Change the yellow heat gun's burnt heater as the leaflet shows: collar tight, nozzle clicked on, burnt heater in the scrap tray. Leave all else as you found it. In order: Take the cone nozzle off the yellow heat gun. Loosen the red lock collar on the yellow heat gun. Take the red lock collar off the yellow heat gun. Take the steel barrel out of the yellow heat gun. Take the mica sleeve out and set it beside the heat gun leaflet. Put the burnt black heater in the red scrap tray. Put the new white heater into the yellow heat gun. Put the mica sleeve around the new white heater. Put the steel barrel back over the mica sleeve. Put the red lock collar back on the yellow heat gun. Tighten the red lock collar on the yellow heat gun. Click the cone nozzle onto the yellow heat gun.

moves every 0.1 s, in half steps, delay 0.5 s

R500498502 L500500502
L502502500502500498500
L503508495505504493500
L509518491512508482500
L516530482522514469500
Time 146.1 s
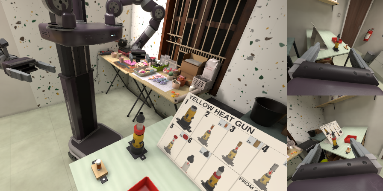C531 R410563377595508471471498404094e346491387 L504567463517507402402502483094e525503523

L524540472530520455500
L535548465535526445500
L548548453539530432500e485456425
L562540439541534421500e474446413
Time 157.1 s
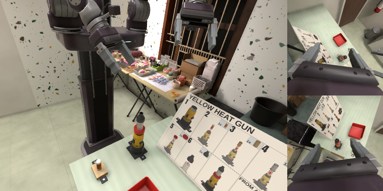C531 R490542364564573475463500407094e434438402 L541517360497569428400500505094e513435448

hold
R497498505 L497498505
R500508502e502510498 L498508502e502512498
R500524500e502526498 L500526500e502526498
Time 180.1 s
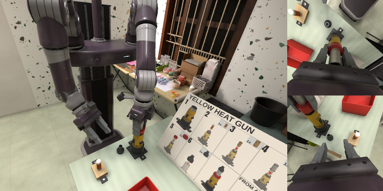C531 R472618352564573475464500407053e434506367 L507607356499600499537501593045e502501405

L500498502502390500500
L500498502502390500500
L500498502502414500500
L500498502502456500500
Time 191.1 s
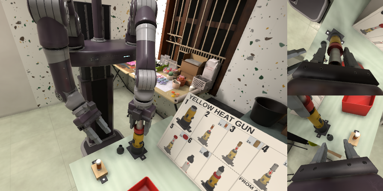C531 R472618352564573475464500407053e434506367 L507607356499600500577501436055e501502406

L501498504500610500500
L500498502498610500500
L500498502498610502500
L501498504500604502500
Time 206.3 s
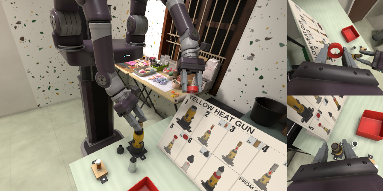C531 R509600356564573475463500407048e458491384 L553560364504569428400500494045e517477449

hold
hold
R498460500
R498424500
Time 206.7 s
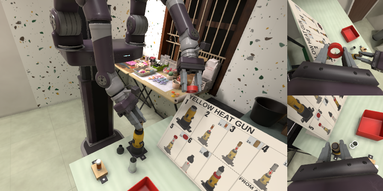C531 R509600356564573475463500407022e458491384 L553560364504569428400500494045e517477449

R501416504500498500500
R506428511500494500500
R518454528500492500500
R531482546500490500500
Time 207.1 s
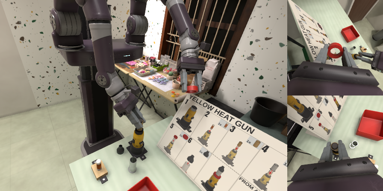C531 R509600356564573475463500407022e458491384 L553560364504569428400500494045e517477449

R538516557500488500500
R539544561500488498500
R534570556502488498500
R527588547502488500500
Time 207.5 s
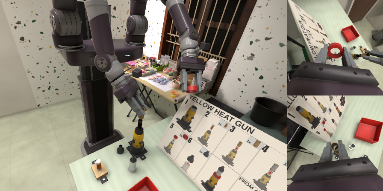C531 R510584358564573476466500406022e453479389 L553560365504569428400500494045e517477449

R519600536500488500500
R512606529500488498500
R507608521500488498500
R504604516500490498500e531600479
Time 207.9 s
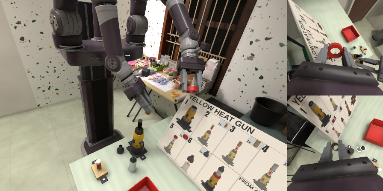C531 R518589370566573481473500404022e458481394 L553560364504569428400500494045e517477449

R499588510500490500500e520586483 Le500500500
R497568505500490500500
R496534501
R496510501
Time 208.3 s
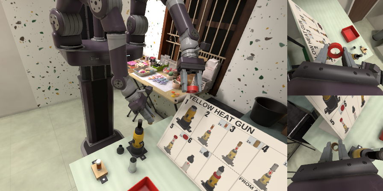C531 R522611377567573488482500402022e468499393 L553560364504569428400500494045e517477449

hold
hold
R500508502
R500518502
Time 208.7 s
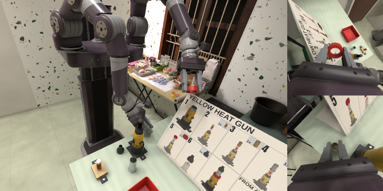C531 R523629378568573493489500401022e472517390 L553560364504569428400500494045e517478449

R498520500
R498516500
R496510501
R498504500500500500524
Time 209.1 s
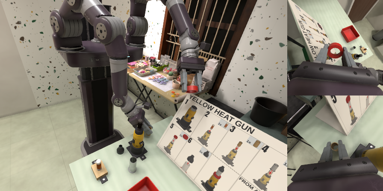C531 R523629378568573493489500401022e472519389 L553560365504569428400500494045e517477449

hold
hold
hold
hold
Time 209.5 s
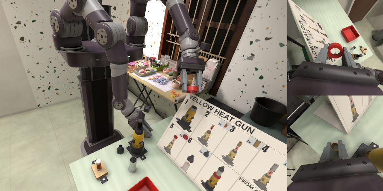C531 R523634378568573493489500401022e472523389 L553560364504569428400500494045e517477449

hold
R498462502
R498426500498502500500
R498402498498506498500
R495396497500508500497
R495392493502508500500
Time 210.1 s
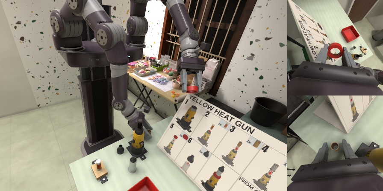C531 R523634378568573493489500401046e472524389 L553560364504569428400500494045e517478449

R490392487502510500500
R485394482500510500500
R481398476500510500500
R473404467500510500500
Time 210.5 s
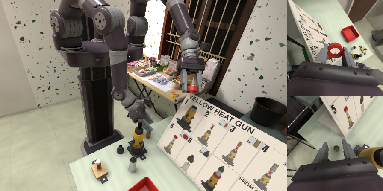C531 R522616378568573490485499401043e470506392 L553560365504569428400500494045e517477449

R468414460500510500500
R461434453500510500500
R457458450500510500500
R459490449500510500500
